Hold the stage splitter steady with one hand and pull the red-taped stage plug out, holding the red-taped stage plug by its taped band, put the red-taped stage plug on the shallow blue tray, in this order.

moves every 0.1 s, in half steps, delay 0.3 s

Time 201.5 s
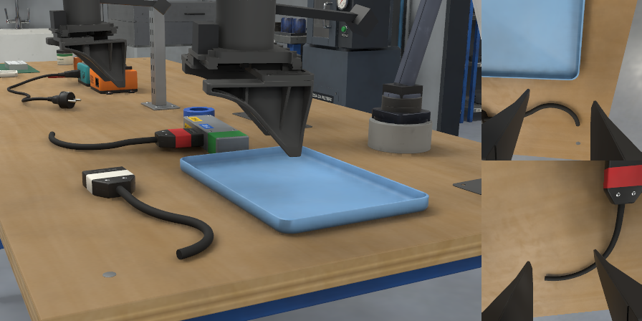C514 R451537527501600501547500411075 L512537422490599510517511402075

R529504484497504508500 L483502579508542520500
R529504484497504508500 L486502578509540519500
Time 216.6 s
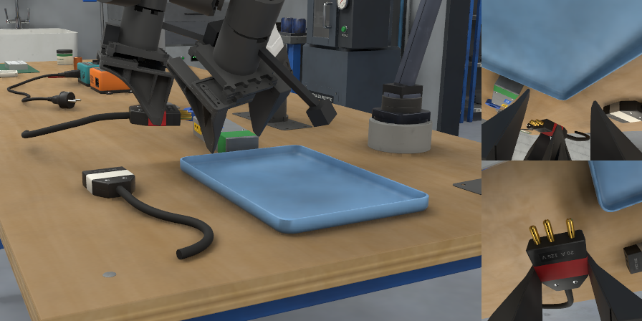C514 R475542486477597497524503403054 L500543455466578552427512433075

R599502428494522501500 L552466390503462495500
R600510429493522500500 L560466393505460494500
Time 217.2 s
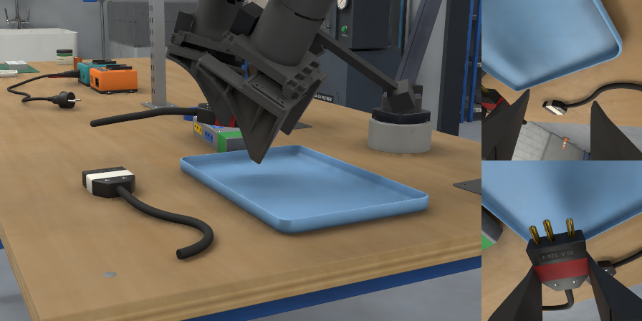C514 R502541466475597498503499400054 L513538423456581538459520411075

R530552482502516497500 L526480474503486502500
R515540486 L510484490
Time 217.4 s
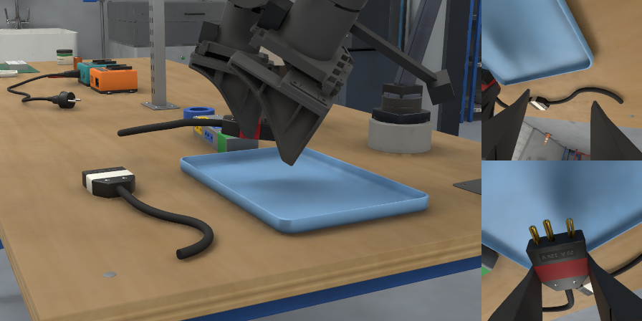C514 R510545460477597498495496400054 L520536414453582534471521407075

R505526489
R503524495
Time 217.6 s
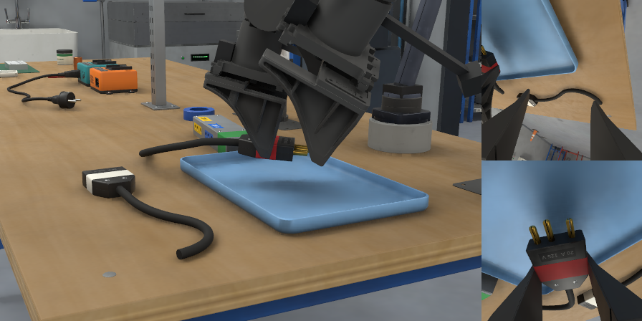C514 R514551458478598501488498401054 L524534410452582531478523405075

R504528501
R503530502
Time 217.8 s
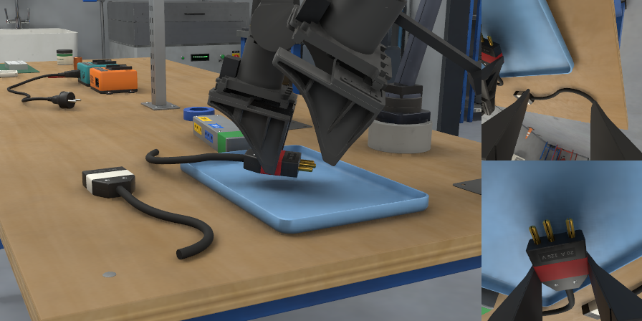C514 R514554456478598500486497401054 L525534410452582531479524405075

R504528501
R504526501
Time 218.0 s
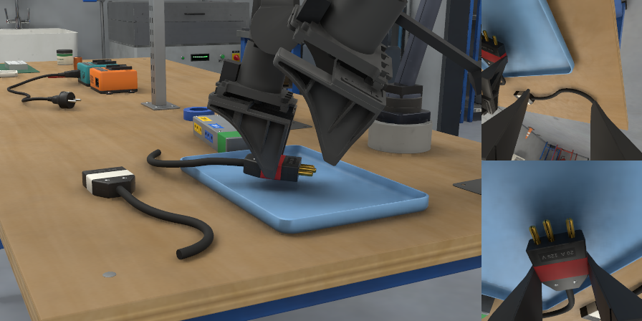C514 R514555456478598500486497401054 L525534410452582531479524405075

R503522502
hold
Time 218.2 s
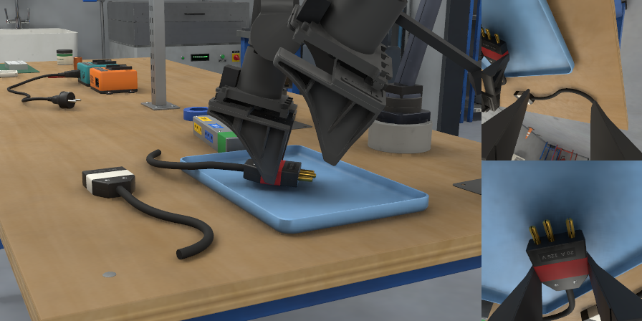C514 R514557456478598500486497401054 L525534410452582531479524405075

hold
R502512504503500500517
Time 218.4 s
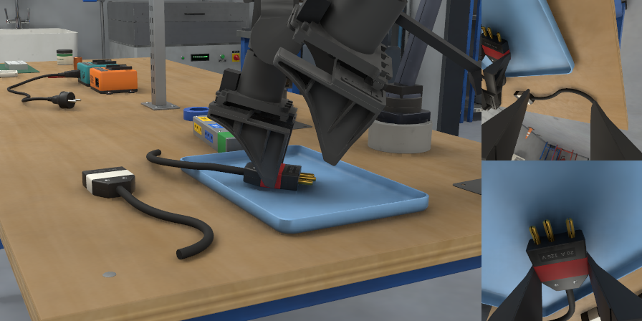C514 R514557456478598500486496401054 L525534410452582531479524405075

R502504504
R505496503
R504482501
R502446497496500499500
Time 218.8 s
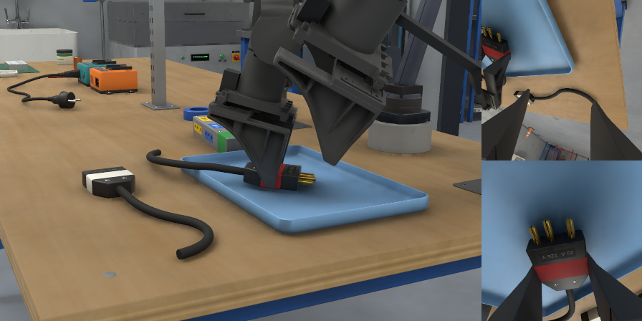C514 R514557456478598500486496401068 L525534410452582531479524405075

R503410492488500499500
R505386494483500500500
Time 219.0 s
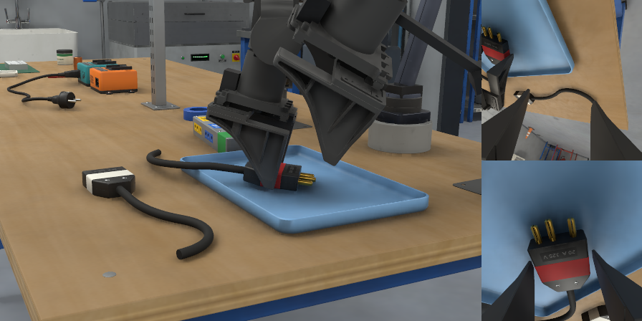C514 R514557457478598501486498401071 L525534410452582531479524405075

R505374494476500500500
R505398496
